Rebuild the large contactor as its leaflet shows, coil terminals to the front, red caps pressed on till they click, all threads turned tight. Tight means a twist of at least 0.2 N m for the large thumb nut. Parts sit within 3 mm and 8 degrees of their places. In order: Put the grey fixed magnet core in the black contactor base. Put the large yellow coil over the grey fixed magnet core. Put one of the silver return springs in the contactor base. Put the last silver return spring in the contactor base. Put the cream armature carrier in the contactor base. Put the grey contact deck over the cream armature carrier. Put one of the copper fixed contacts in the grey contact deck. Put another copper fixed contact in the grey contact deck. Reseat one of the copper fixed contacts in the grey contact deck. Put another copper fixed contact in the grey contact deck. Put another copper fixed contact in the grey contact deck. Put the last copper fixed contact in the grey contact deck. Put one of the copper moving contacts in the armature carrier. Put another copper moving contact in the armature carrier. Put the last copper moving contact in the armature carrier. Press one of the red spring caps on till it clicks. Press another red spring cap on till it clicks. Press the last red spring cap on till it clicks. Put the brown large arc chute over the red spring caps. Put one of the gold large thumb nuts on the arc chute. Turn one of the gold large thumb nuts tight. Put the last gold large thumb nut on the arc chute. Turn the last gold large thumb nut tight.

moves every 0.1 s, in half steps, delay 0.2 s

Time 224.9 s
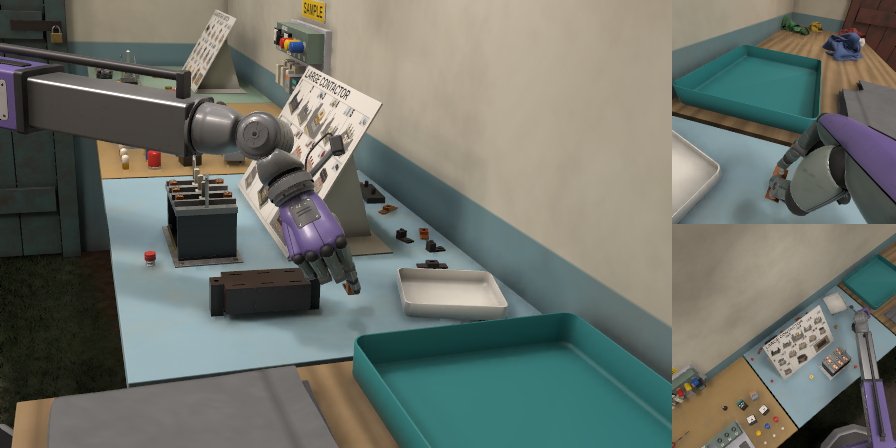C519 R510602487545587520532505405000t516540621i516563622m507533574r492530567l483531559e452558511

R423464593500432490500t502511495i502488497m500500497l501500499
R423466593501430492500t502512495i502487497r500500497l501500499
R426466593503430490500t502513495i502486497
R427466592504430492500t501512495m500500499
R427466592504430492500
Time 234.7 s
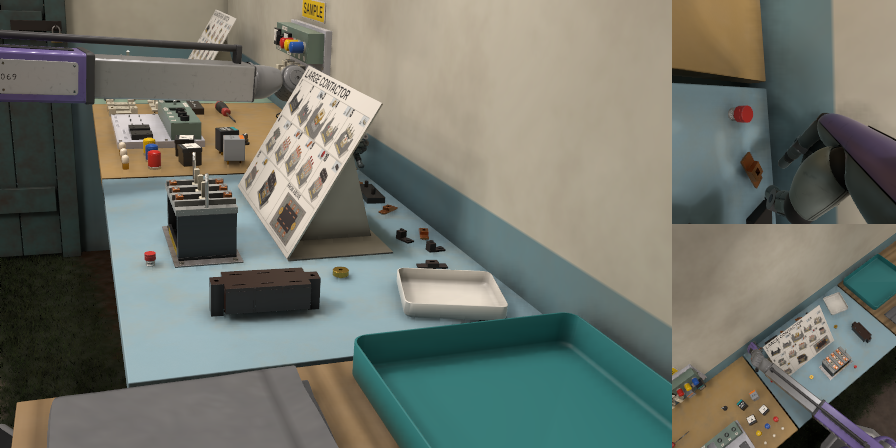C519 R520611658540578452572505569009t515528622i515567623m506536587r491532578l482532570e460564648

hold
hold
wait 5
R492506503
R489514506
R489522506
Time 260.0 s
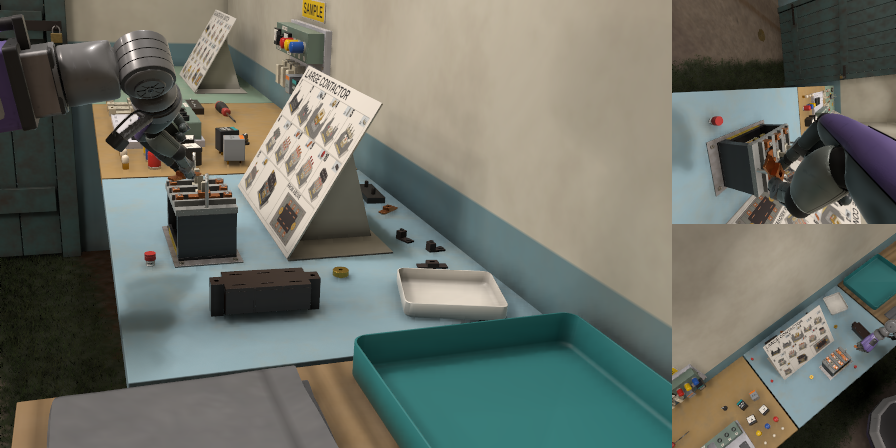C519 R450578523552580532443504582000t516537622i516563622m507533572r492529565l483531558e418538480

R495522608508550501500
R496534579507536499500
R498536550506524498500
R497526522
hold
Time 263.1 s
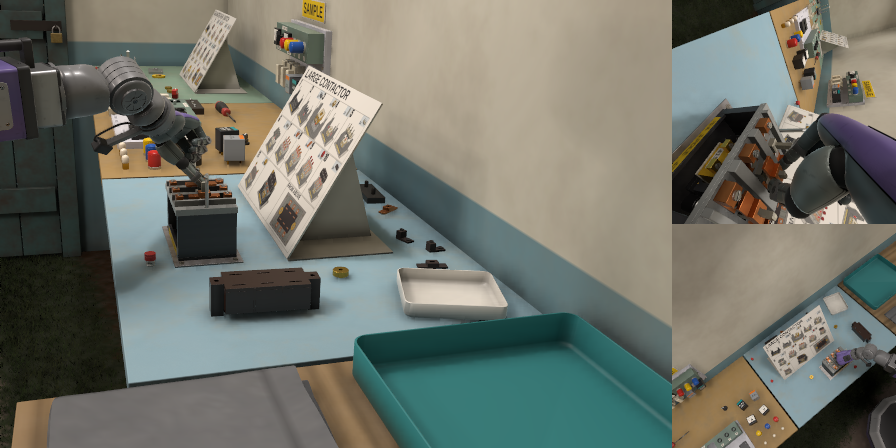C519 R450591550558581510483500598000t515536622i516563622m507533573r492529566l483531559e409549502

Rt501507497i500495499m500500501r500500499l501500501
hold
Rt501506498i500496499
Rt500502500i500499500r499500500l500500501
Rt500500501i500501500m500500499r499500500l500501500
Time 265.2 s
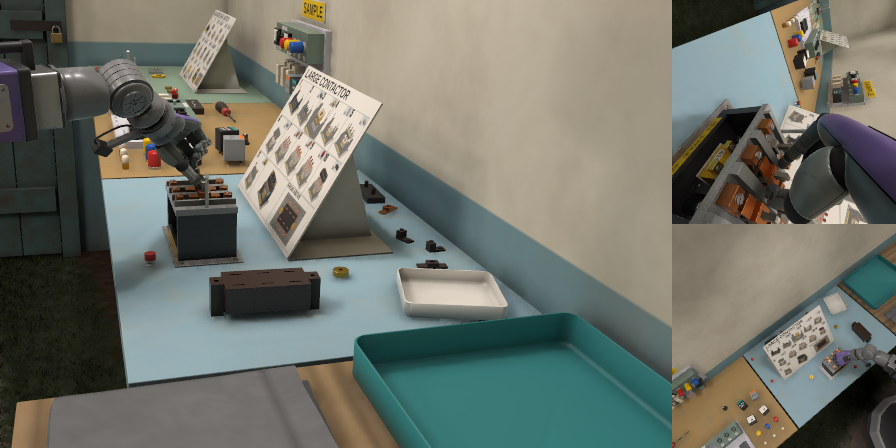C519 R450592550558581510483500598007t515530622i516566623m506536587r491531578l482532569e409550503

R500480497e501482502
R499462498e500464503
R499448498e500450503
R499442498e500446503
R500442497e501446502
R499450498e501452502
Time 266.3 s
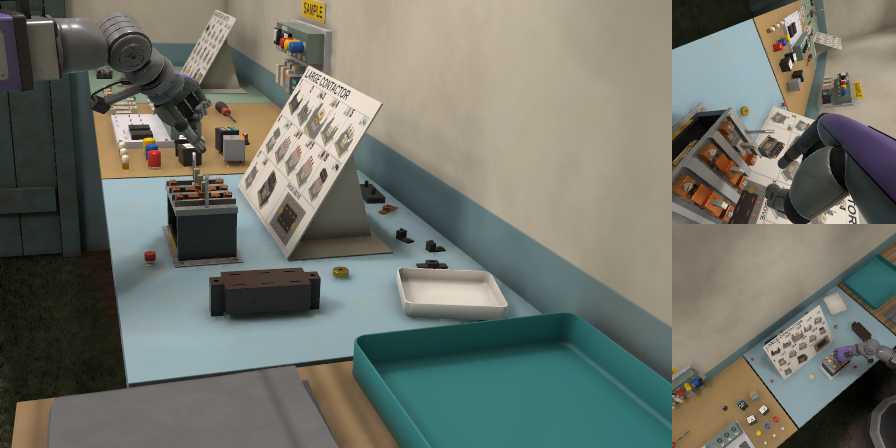C519 R450575550558581510483500598007t515530622i516566623m506536587r491531578l482532570e409534503

hold
R500490497
R500484497
R499484498
R499492498
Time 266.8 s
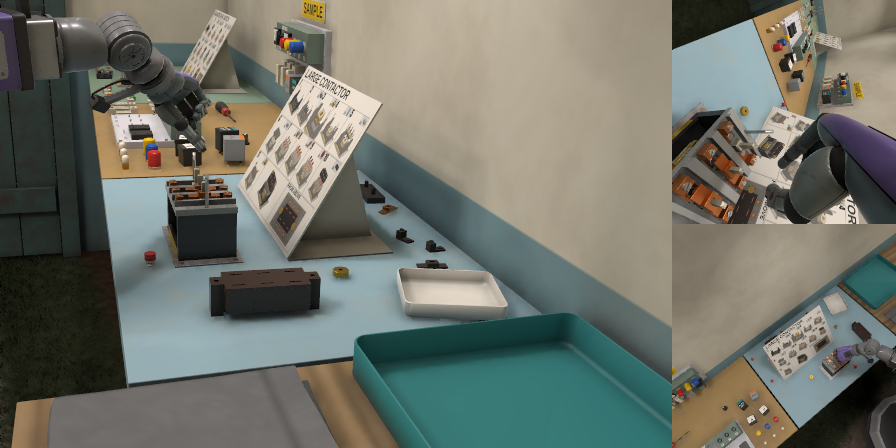C519 R450575550558581510483500598007t515530622i516566623m506536587r491531578l482532570e409533503

hold
hold
B502499500
B508498500
B516496500
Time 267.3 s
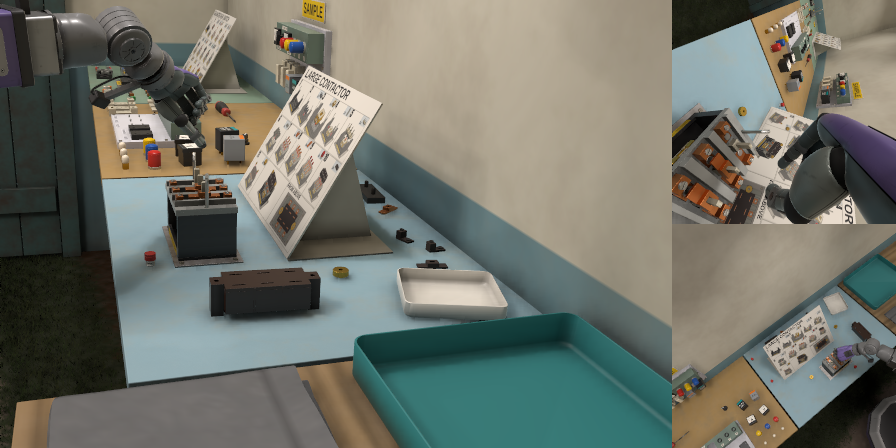C519 R450573550558581510483500598007t515530622i516566623m506536587r491531578l482532570e409532502

B525494500
B533492500
B541491500
B548489501
B554488501
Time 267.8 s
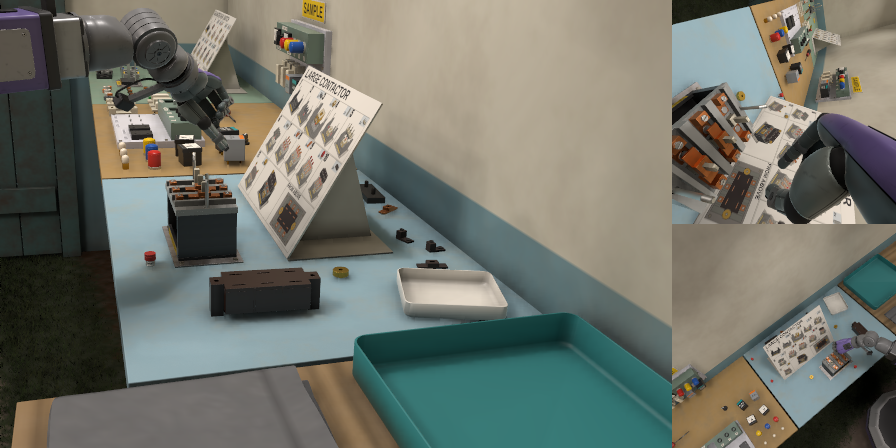C519 R464573545558581510483500598007t515530622i516566623m506536587r491531578l482532570e424532498

B557487500
B561486500
B563485500
B565485500
B563486500
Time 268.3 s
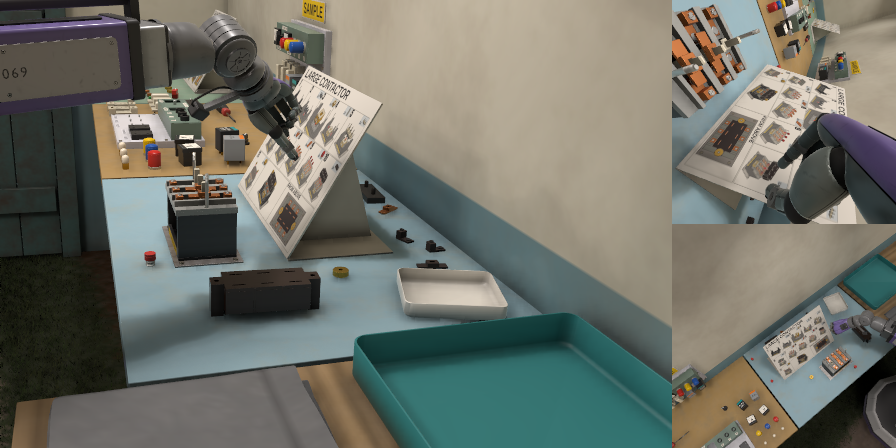C519 R492573537558581510483500598007t515530622i516566623m506536587r491531578l482532570e448532490

R499498498 B561486501
B559486501
B555488500
B549489500
B543490500
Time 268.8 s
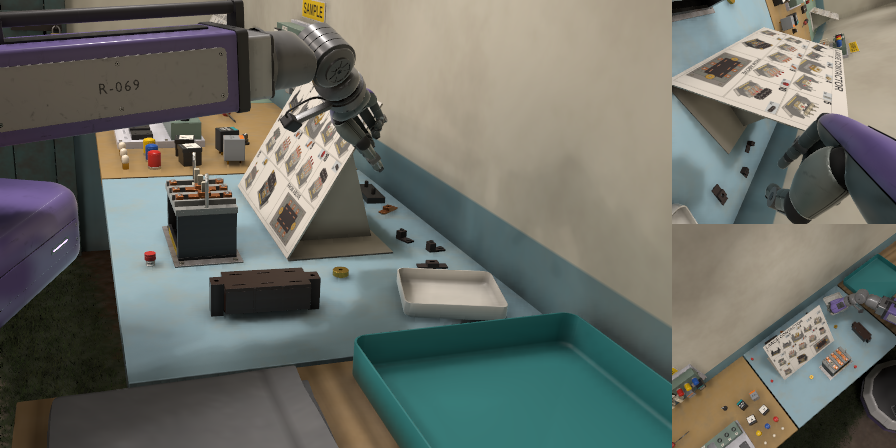C519 R524573527558581510482500598007t515530622i516566623m506536587r491531578l482532570e481532480

B536492500
B528494500
B519495500
B510497500
hold
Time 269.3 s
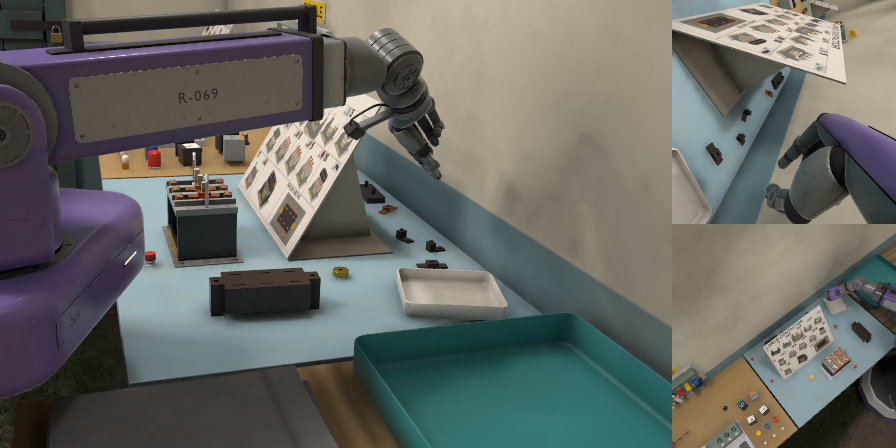C519 R544574521558581510482500598007t515530622i516566623m506536587r491531578l482532570e502532474

hold
hold
hold
R501510512502490496500t500496500i500503500
R502522529502480493500t500493500i500506500
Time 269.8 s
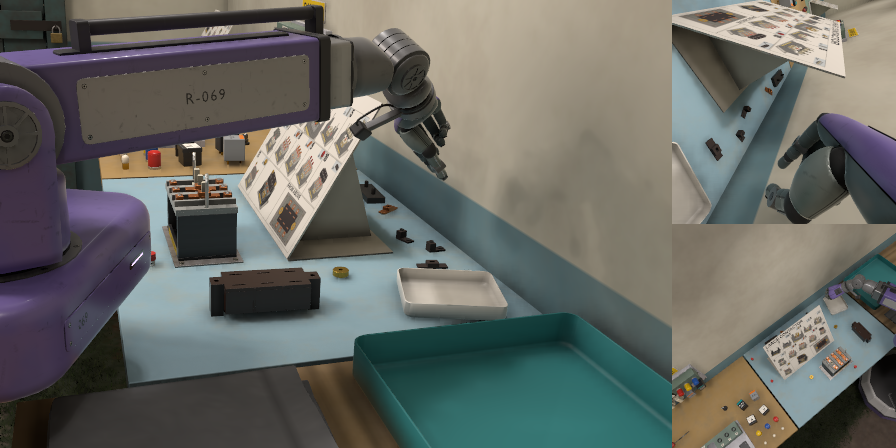C519 R545573520558581510482500598007t515530622i516566623m506536587r491531578l482532570e504532473

R504534545503468488500
R506542553505460486500i499504500
R508550565508452484500
R509558574511446481500
R512562577514442482500
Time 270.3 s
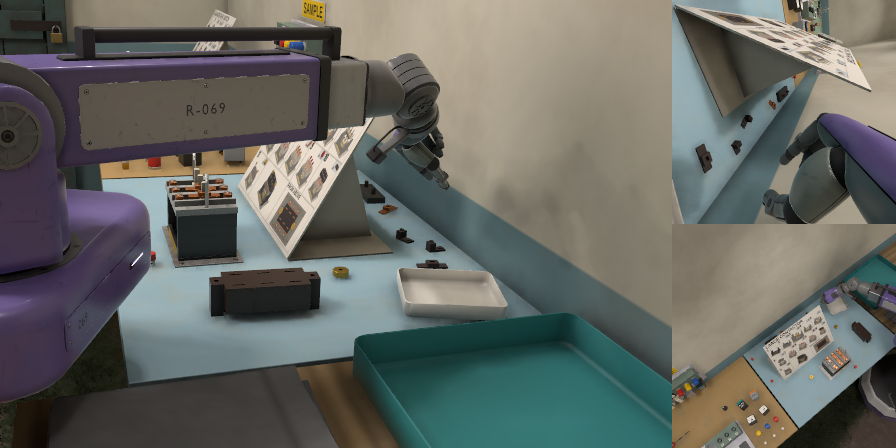C519 R546581531560575526460500592016t515523622i515572623m506536587r491531578l482532570e509538477

R513562579515440483500
R514562580518440484500
R513560579517442486500
R505556585515450491500
R496548592511460494500
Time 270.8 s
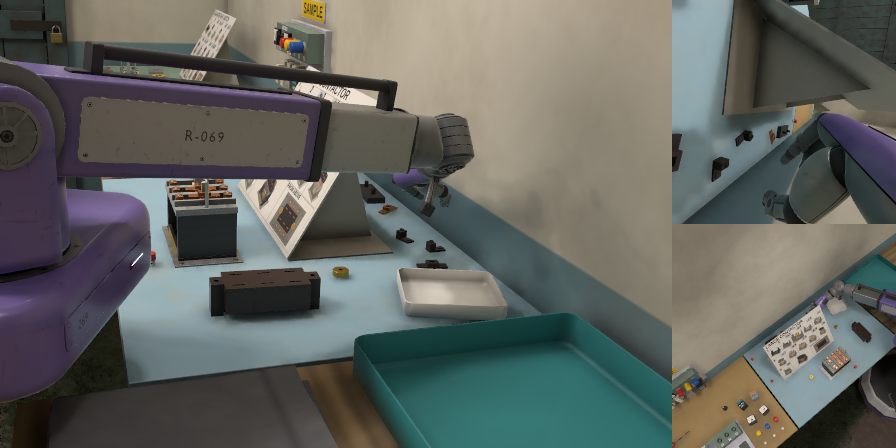C519 R549597554547561564419501558017t515523622i515572623m506536587r491531578l482532570e530559492

R483538599506472498500
R476530600502482499500
R472524598500486500500
R472524598500488500500
R471522596500490500500
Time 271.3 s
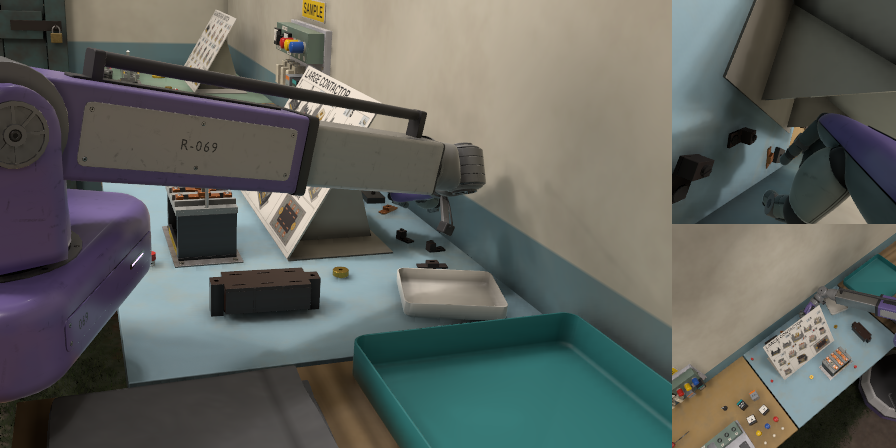C519 R545607578532556576407501538017t515523622i515572623m506536587r491531578l482532570e538570515

R472518591
R473512579
R476510567
R481506550
R488504537
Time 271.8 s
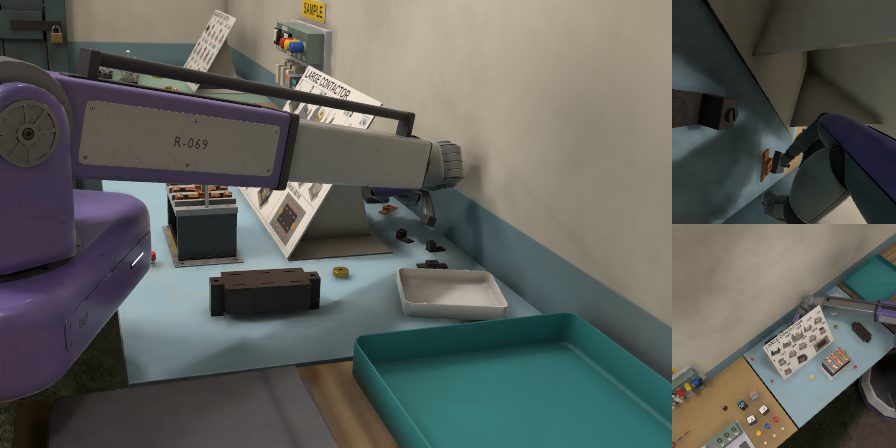C519 R538612600528557578406501534017t515523622i515572623m506536587r491531578l482532570e535575535

R492500519
hold
hold
hold
R500508500
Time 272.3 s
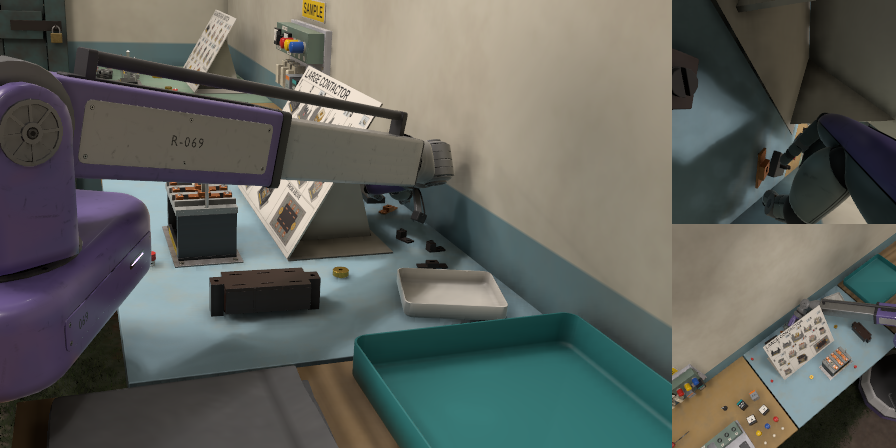C519 R537613605528556578406501534017t515523622i515572623m506536587r491531578l482532570e534575540

R500518500503500500500
R497524500
R499518498t500503500i500501500
R499510498t500506500i500498500
hold
Rt500505500
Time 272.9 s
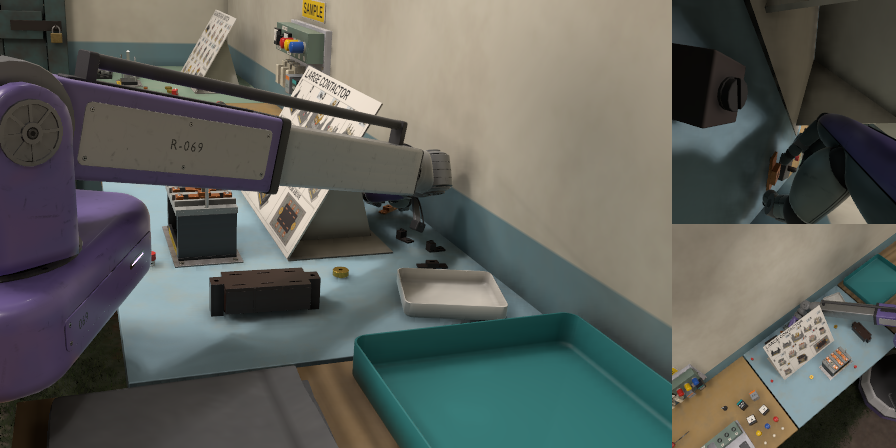C519 R536617606528556578406500534016t515523622i515572623m506536587r491531578l482532570e534580540

Rt500504500i500498500
Rt500504500i500498500
Rt500504500i500498500
Rt500504500i500498500
Rt500504500i500497500
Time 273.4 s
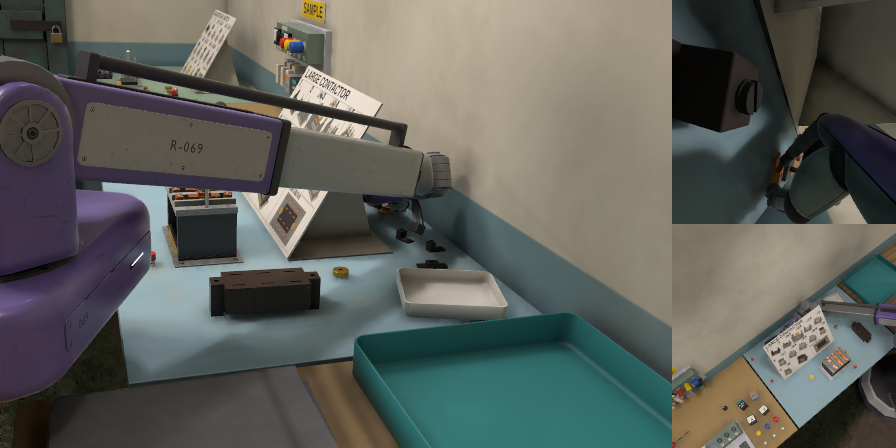C519 R536618606528556578406500534007t515531622i515569623m506536587r491531578l482532570e534580540

Rt499504500
Ri500497500
Rt500503500i501496499
Rt501502499m500500499
Rt501508496i501492498m500499497r500499497l501499498
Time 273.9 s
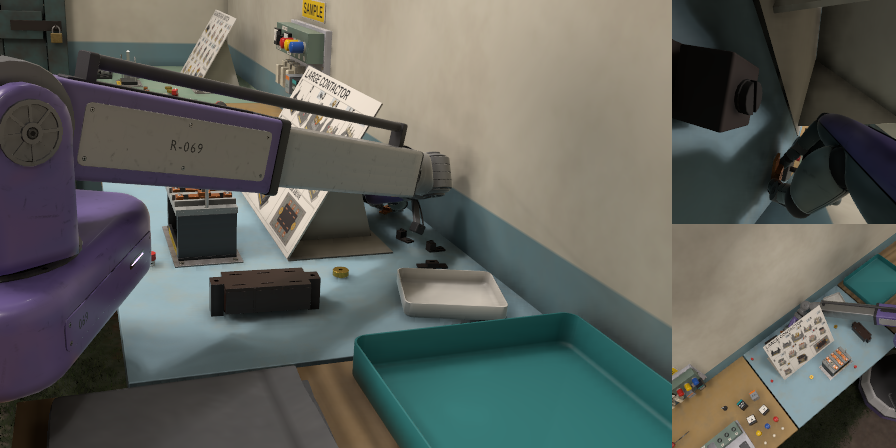C519 R536618606528556578406500534000t515536622i515566623m506536587r491531578l482532570e534580540

Rt502514494i502487498m500498496r500499496l501499496
Rt502514494i502487497m500498496r500499496l502499496
Rm500498496r500499496l502500496
Ri501487497m501498496r500499496l502500496
Rm501499496r500499496l501499496
